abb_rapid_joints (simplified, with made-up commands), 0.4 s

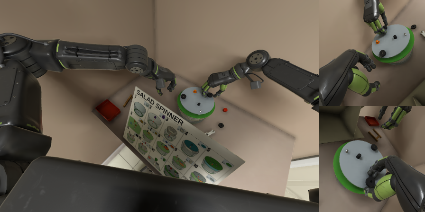R joints 80 48 -86 82 116 -66 -62, 506 -190 143, -1 0 -100, 3 100 0, 31, tips 15 24 124, 24 70 125, 6 70 125, -10 40 66, -22 39 60. L joints 95 39 -99 115 69 -51 38, 452 36 196, 1 0 -100, -67 74 -1, 34, tips 15 -23 124, 23 -71 125, 6 -71 125, -10 -40 66, -21 -39 60. Torso joints 447. Base. Head 9 56. Camera 94 9 604, 55 8 -83, 15 -99 0
T_ROB_R: MoveAbsJ [79.8,47.8,-86.3,82.0,116.1,-65.7,-62.4], v10, fine, tool0;
T_ROB_R: g_MoveTo 31.1;
T_ROB_R: Set_thumb [15.2,23.6,124.4];
T_ROB_R: Set_index [24.0,69.7,125.1];
T_ROB_R: Set_middle [6.4,69.6,125.0];
T_ROB_R: Set_ring [-9.9,40.0,66.0];
T_ROB_R: Set_little [-21.6,39.5,59.5];
T_ROB_L: MoveAbsJ [95.5,38.6,-99.3,115.3,68.9,-51.3,37.7], v10, fine, tool0;
T_ROB_L: g_MoveTo 33.5;
T_ROB_L: Set_thumb [15.2,-22.6,123.9];
T_ROB_L: Set_index [23.4,-71.0,125.1];
T_ROB_L: Set_middle [6.5,-71.1,125.3];
T_ROB_L: Set_ring [-9.8,-40.0,65.7];
T_ROB_L: Set_little [-21.5,-38.6,59.6];
Set_torso [447.2];
Set_base [0.0,0.0,0.0];
Set_head [8.6,56.0];

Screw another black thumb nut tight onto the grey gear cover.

T_ROB_R: MoveAbsJ [79.4,39.8,-83.8,69.6,119.5,-82.8,-85.6], v150, fine, tool0;
T_ROB_R: g_MoveTo 31.3;
T_ROB_R: Set_thumb [15.3,23.4,124.4];
T_ROB_R: Set_index [23.8,70.2,124.9];
T_ROB_R: Set_middle [6.5,69.9,125.0];
T_ROB_R: Set_ring [-9.9,39.9,66.0];
T_ROB_R: Set_little [-21.5,39.6,59.3];
T_ROB_L: MoveAbsJ [95.5,38.6,-99.3,115.5,68.8,-51.4,37.9], v10, fine, tool0;
T_ROB_L: g_MoveTo 33.8;
T_ROB_L: Set_thumb [15.8,-22.9,123.9];
T_ROB_L: Set_middle [6.5,-71.1,124.9];
T_ROB_L: Set_little [-21.2,-38.6,59.7];
Set_base [0.0,0.1,0.0];
